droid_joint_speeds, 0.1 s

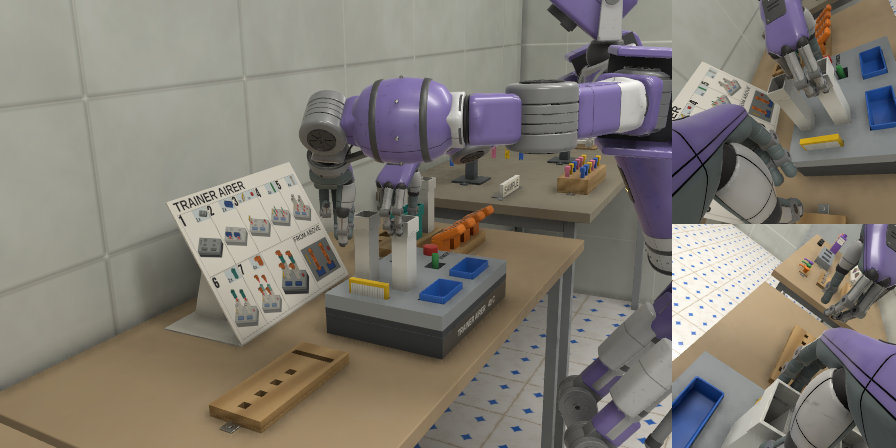R joints 93 3 -65 92 60 -76 7, 456 183 212, -1 -1 -100, 32 95 -1, 54, tips 15 12 124, 24 82 125, 7 82 125, -10 40 65. L joints 123 63 -96 66 129 -81 -80, 531 366 243, 0 0 -100, -19 98 0, 20, tips 15 -29 124, 23 -64 126, 6 -64 125, -10 -40 66. Torso joints 409. Base. Camera 299 1413 563, 22 -94 -27, -98 -22 -4

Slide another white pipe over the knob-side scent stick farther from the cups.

[0.15, -0.04, 0.09, 0.06, 0.10, -0.16, 0.09, 0.44, 0.000, 0.000, 0.000, 0.000, 0.000, 0.000, 0.000, 0.000, 0.000, 0.000, 0.000, 0.000, 0.00, 0.00, 0.00, 0.01, 0.00, 0.00, 0.00, 0.79, 0.000, 0.000, 0.000, 0.000, 0.000, 0.000, 0.000, 0.000, 0.000, 0.000, 0.000, 0.000, 0.000, 0.000, 0.000, 0.00]
